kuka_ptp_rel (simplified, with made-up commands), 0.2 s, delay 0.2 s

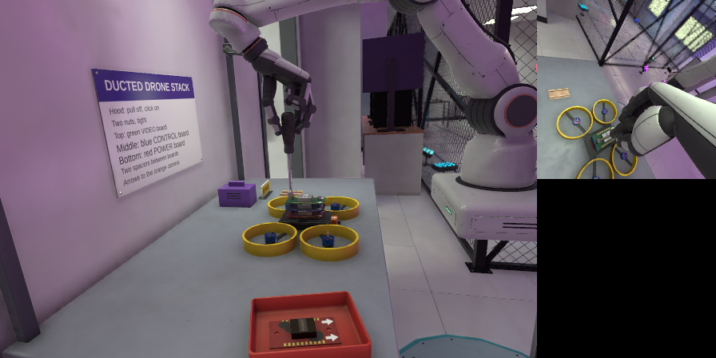R joints -15 30 70 -76 151 95, 569 71 1140, 0 1 -100, -81 -59 -1, 26, tips 22 42 177, 34 88 178, 9 91 178, -14 61 80, -31 59 72. Torso joints 562. Base. Camera 384 887 1215, 28 -93 -25, -96 -27 -8

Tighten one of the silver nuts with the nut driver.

PTP_REL {A1 -2.77, A2 -5.54, A3 8.00, A4 2.60, A5 -14.71, A6 -4.36}
GRIP(44.6)
SET_thumb({thumb_x 0.5, thumb_y -7.5, thumb_z -0.1})
SET_index({index_x 0.0, index_y 9.8, index_z 0.0})
SET_middle({middle_x 0.1, middle_y 6.4, middle_z 0.1})
SET_ring({ring_x 0.2, ring_y -1.4, ring_z 5.3})
SET_little({little_x -0.5, little_y -1.0, little_z 3.9})
